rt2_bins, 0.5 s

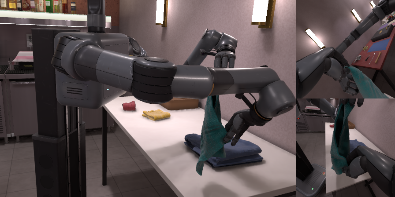R 532 -44 1039, -48 -6 -88, -7 100 -3, 0, tips 16 43 122, 24 57 125, 6 57 124, -13 52 121. L 490 40 1208, 3 -50 -86, -4 86 -50, 0, tips 18 -43 121, 24 -58 124, 6 -55 123, -13 -53 121. Base. Camera 506 -885 1367, -27 93 -25, 96 29 4

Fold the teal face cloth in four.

0 136 112 145 131 113 77 255 128 129 127 128 128 128 128 127 128 128 128 128 137 140 124 131 129 173 255 128 128 128 128 128 128 128 128 128 128 128 128 128 128 128
